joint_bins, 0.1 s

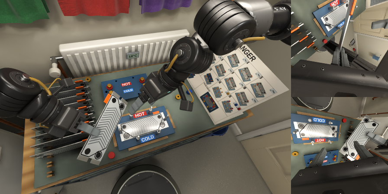R joints 90 25 -92 119 -60 0 -17, 432 -23 239, -4 48 -88, -33 82 46, 88. L joints 93 42 -106 115 -49 27 127, 398 137 220, -36 -55 -76, -52 -55 65, 3. Torso joints 810. Base. Camera 267 73 638, 42 -25 -87, -32 -94 12

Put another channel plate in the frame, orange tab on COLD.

126 132 131 131 131 126 140 205 123 129 133 130 134 121 142 0 128 128 128 128
